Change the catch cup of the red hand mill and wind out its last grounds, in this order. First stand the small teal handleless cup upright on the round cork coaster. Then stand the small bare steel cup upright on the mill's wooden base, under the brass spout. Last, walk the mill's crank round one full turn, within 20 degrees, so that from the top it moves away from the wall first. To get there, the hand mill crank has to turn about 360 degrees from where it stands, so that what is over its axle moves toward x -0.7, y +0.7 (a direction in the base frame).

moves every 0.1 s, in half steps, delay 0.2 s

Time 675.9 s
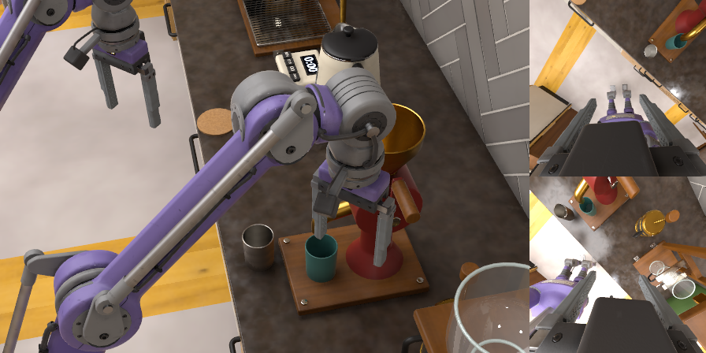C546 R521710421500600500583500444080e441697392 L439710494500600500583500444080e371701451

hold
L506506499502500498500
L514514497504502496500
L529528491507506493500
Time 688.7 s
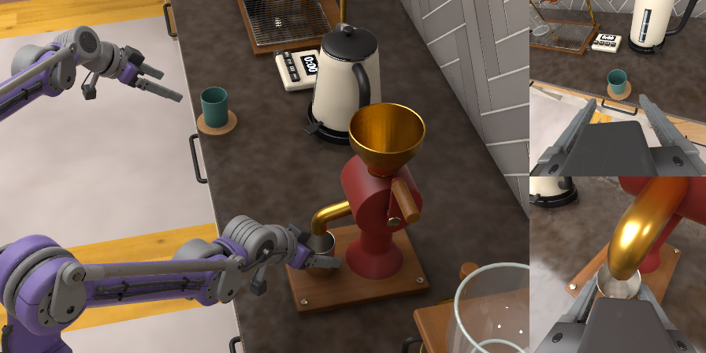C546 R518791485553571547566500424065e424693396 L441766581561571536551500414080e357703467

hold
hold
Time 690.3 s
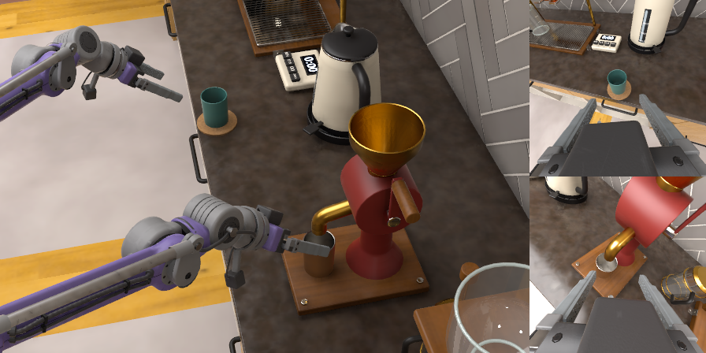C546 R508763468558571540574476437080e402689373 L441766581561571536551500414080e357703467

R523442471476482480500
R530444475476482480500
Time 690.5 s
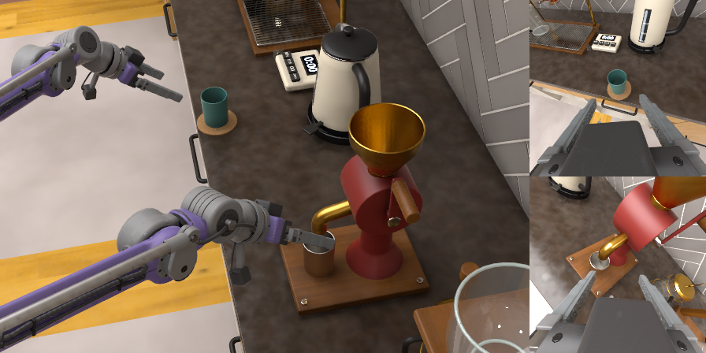C546 R510756464560570538576465446080e399689370 L441766581561571536551500414080e357703467

R536446480476482480500
R545450483476482480500
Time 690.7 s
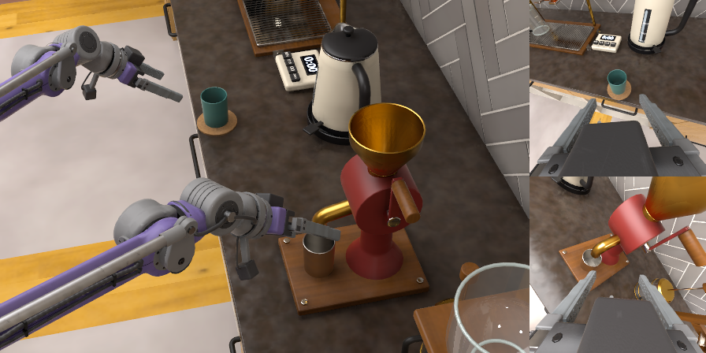C546 R512749461562569536577454455080e397689370 L441766581561571536551500414080e357703467

R551456487476482480500
R557460492476482480500
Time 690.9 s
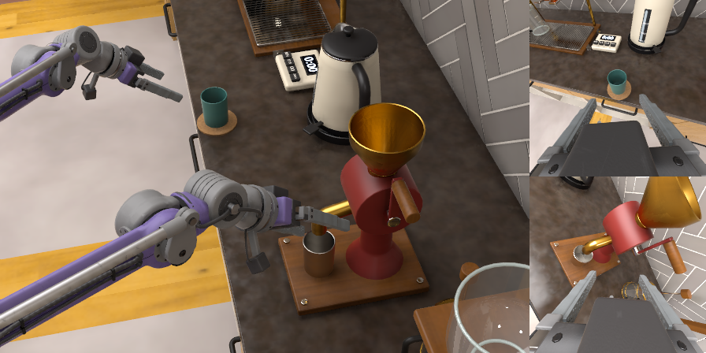C546 R516743459565568534576445466080e397689370 L441766581561571536551500414080e357703467

R562464496476482480500
R562468498476482480500
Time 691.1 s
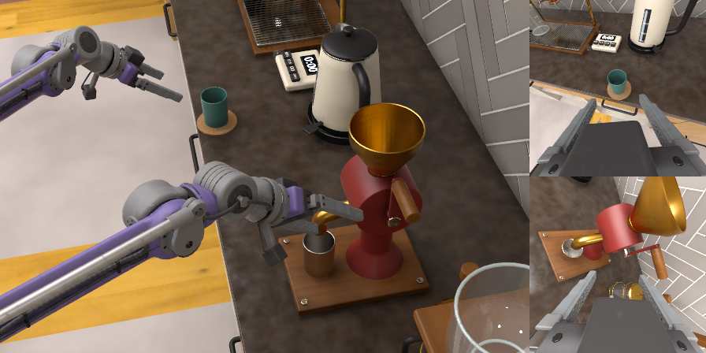C546 R522738457567567533574437477080e398689372 L441766581561571536551500414080e357703467

R562472500476482480500
R565482503478484482500
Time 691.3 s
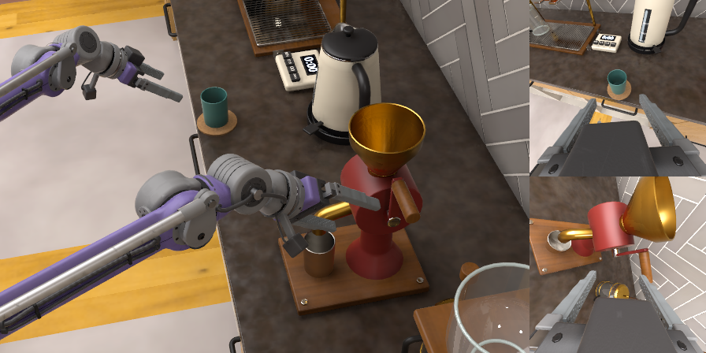C546 R529734457570565531570430489080e401689376 L441766581561571536551500414080e357703467

R567494507482486484500
R566514515491492491500
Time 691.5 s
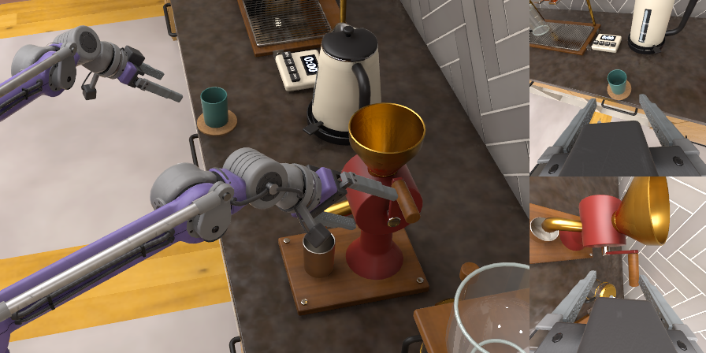C546 R535731457572562530565424501080e405689379 L441766581561571536551500414080e357703467

R562530518498498496500
R546528515
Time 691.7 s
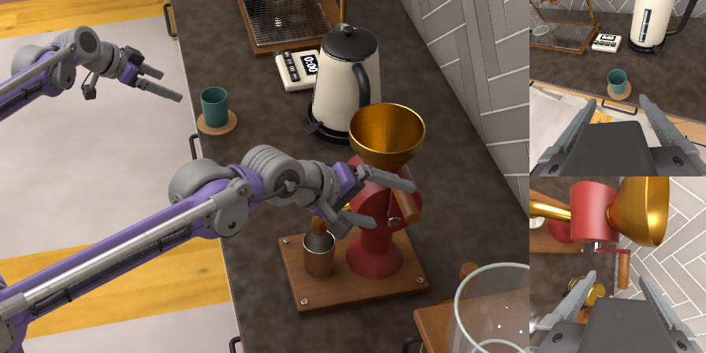C546 R543730457574560530560421510080e409689382 L441766581561571536551500414080e357703467

R527520511
R511510505
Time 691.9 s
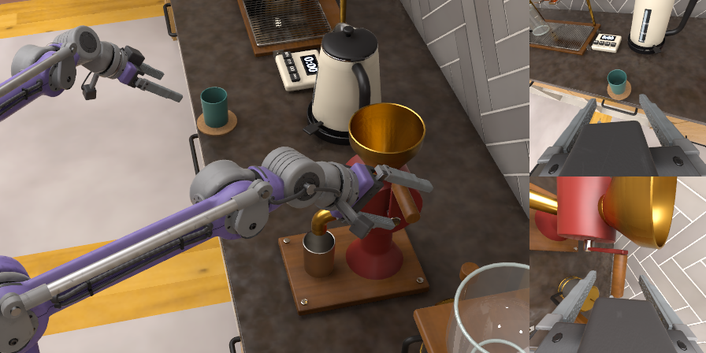C546 R550733459574560530559420511080e415690386 L441766581561571536551500414080e357703467

hold
hold
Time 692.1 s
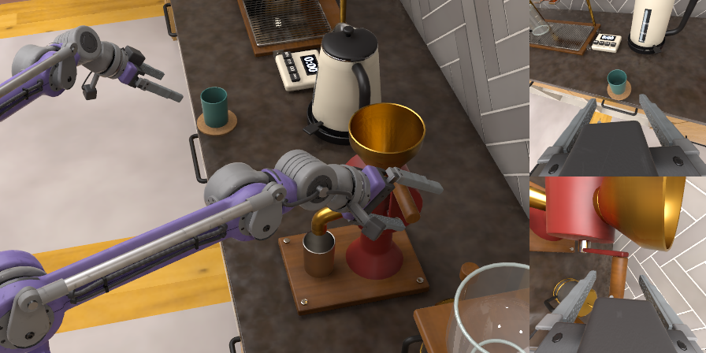C546 R554735461575559530559420511080e418690388 L441766582561571536551500414080e357703467

R500500500500500500460
R500500500500500500460
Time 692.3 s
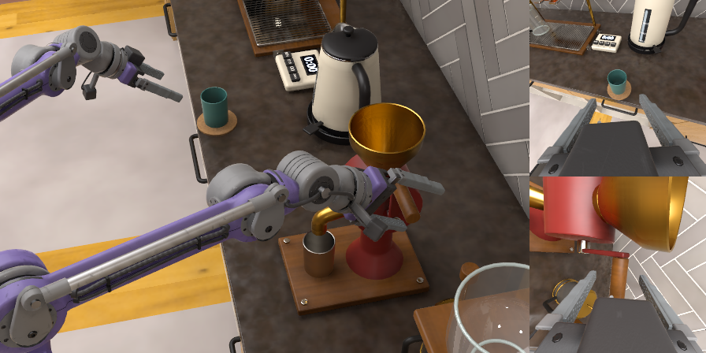C546 R554736461575559530559420511080e419690388 L441766581561571536551500414080e357703467

R500500500500500500460
R500500500500500500460
R500500500500500500461
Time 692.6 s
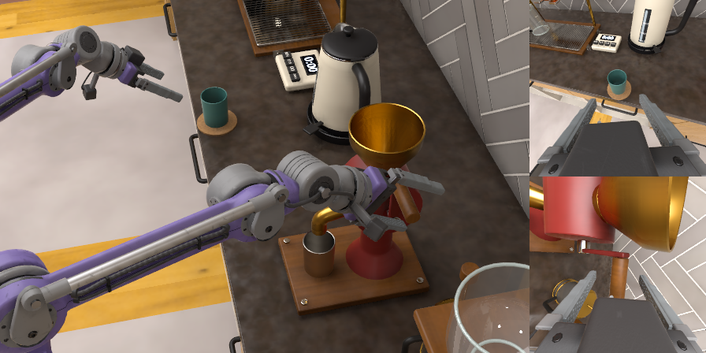C546 R554736461575559530559420511074e419690388 L441766581561571536551500414080e357703467

hold
hold
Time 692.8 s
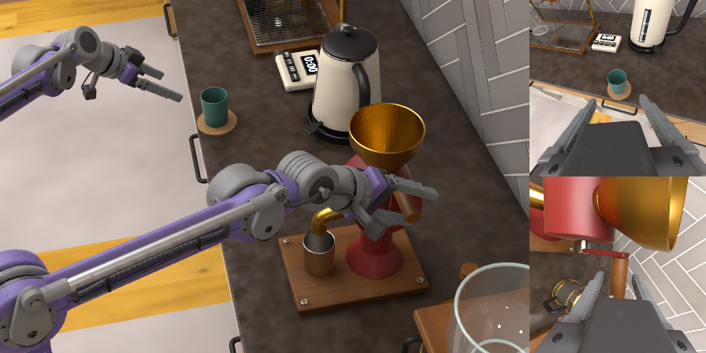C546 R554736461575559530559420511045e419690388 L441766581561571536551500414080e357703467

hold
hold
